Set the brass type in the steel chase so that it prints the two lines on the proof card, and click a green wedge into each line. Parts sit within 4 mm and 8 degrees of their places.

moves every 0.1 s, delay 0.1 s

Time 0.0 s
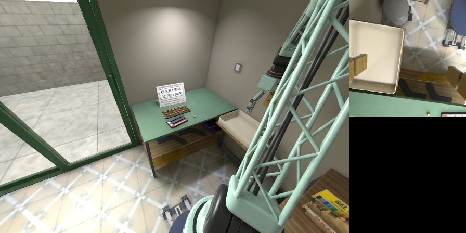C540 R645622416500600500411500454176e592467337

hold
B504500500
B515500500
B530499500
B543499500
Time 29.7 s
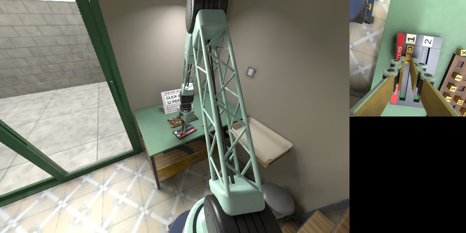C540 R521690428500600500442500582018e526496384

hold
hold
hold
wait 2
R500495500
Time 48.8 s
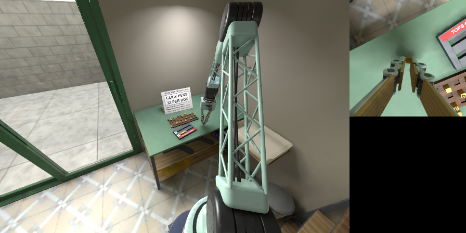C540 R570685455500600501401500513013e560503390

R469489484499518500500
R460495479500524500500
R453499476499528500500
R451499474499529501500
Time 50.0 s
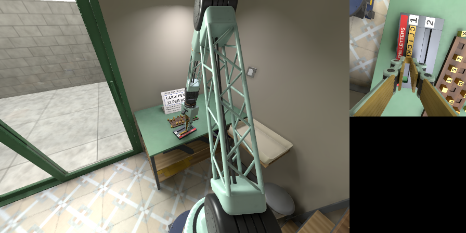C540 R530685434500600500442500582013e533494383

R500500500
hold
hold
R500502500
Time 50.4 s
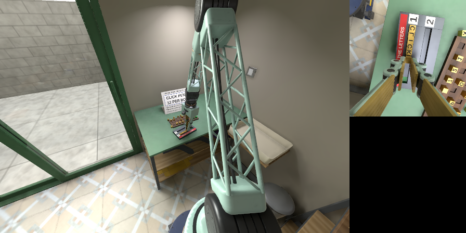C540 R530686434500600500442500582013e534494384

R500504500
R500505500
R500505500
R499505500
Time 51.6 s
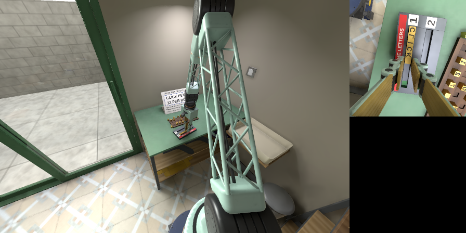C540 R529690434500600500443500582019e533497386

hold
R500495500
R500490502
R500486510500501500500
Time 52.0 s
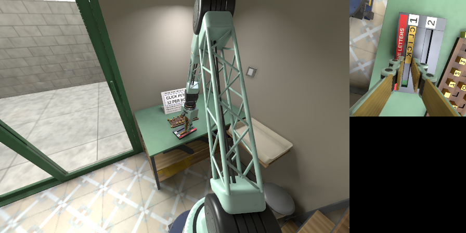C540 R529688434500600500443500582019e533497386

R499487521500502500500
R499492533499503500500
R499497544500504500500
R500500551500505500500
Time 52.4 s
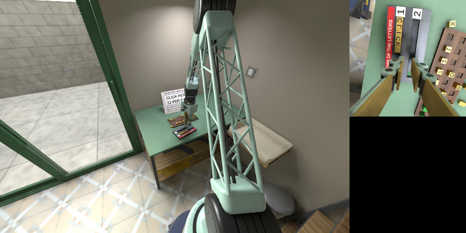C540 R529684445500600500446500584019e533496385

R499500554501505500500
R499501552501505500500
R499503547502505500500
R499505538503504500500
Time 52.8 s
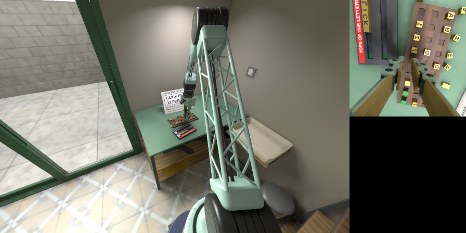C540 R528684470500600498453502588019e533509396

R500508527503503500500
R500506514
R500502504502500500500
hold
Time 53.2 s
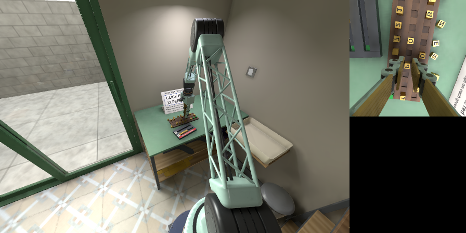C540 R528686477500600499456501590019e533514399

hold
hold
hold
R500504500
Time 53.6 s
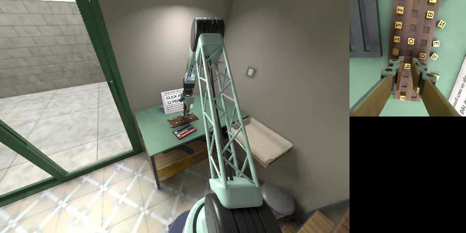C540 R528686477500600500456500590019e533514399

R500508500
R500509500
R500507500
R500504500
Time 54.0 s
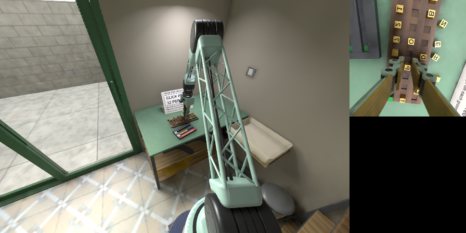C540 R528689477500600500456500590019e533515400

R500503500500500500481
hold
hold
hold
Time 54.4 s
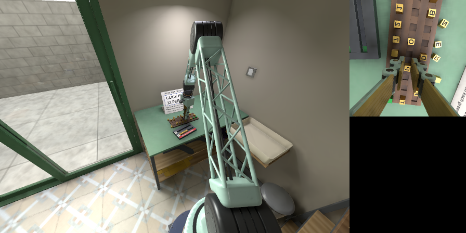C540 R528690477500600500456500590014e533516400

hold
hold
R500499500
R500495500
R500490500
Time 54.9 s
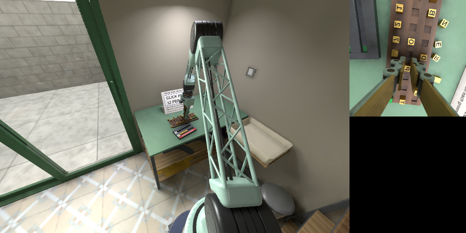C540 R528690477500600500456500590013e533516400

R500484500
R500481500500499500500
R500485497500492500500
R501492493500483500500
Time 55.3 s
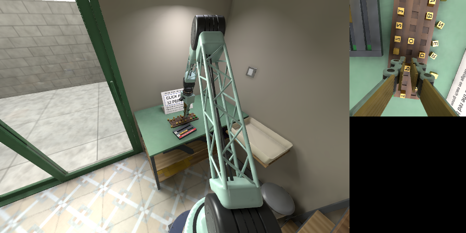C540 R528682477500600500453500588013e533512397

R501496488500473500500
R502496485499466500500
R502496484499463500500
R502498483499463500500
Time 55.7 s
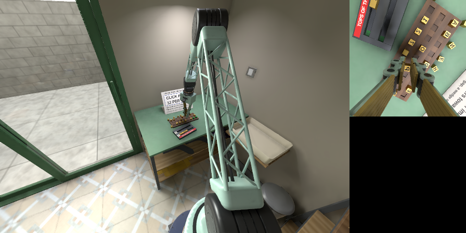C540 R529680471500600501416499553013e534506393

R502499483499462500500
R502499483499461500500
R502499483499462500500
R502499483499462499500
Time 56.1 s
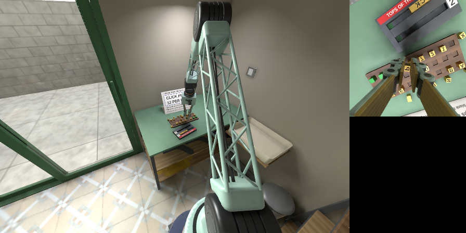C540 R530680464500600501400499504013e534503391

R502501483499462499500
R501500483499462500500
R502499484499462500500
R502499483499462500500
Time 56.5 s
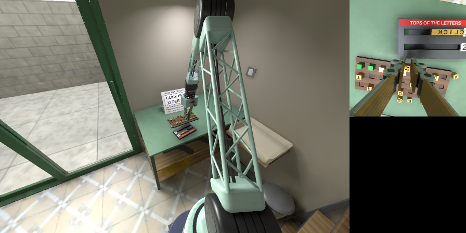C540 R531680456500600500415500447013e534500388

R502500483500462500500
R502501483499462500500
R502500483499462500500
R502500484499461500500
